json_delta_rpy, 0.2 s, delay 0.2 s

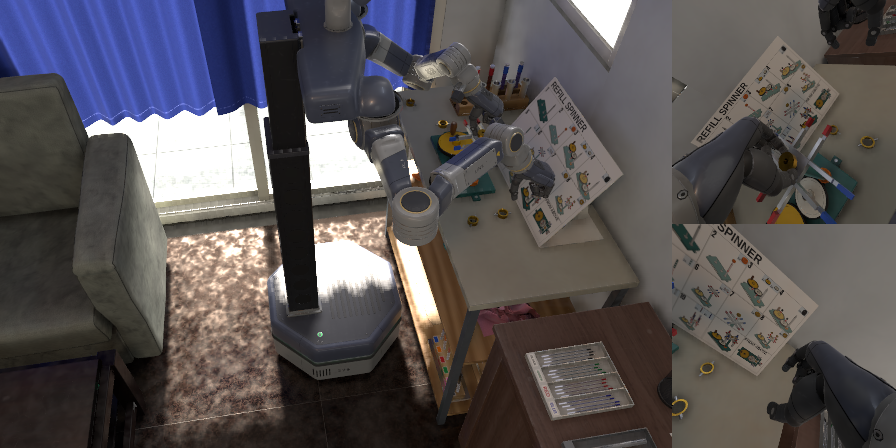R 462 -320 1022, 0 0 -100, 100 0 0, 34, tips 15 13 124, 16 80 126, 7 44 74, -10 41 65, -21 39 59. L 431 -64 1017, 0 0 -100, -92 40 0, 13, tips 16 -27 124, 15 -65 125, 7 -45 63, -10 -43 56, -22 -42 51. Base. Camera -153 -1248 2069, 9 65 -75, 99 -15 -2

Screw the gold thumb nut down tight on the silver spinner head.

{"left": {"position": {"x": 0.8, "y": 0.2, "z": 0.0}, "rotation": {"roll": -0.4, "pitch": 0.0, "yaw": -1.5}, "grip": 0.00}}
